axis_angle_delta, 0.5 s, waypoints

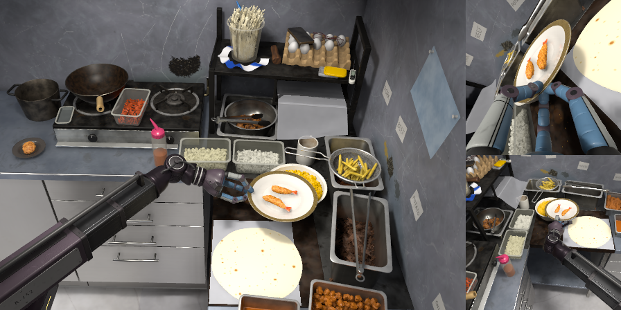R 690 484 104, 95 -8 -31, -32 -11 -94, 0, tips 0 -8 145, 3 6 144, -7 5 144. Camera 620 -481 1104, 1 75 -66, 100 1 3

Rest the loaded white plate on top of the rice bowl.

position: 4.6 6.7 0.4; rotation: 0.05 -0.34 0.94 2.5; gripper: 3.4; thumb: 0.0 2.8 -2.1; index: -2.9 -2.1 -3.1; middle: 2.9 -1.8 -2.8
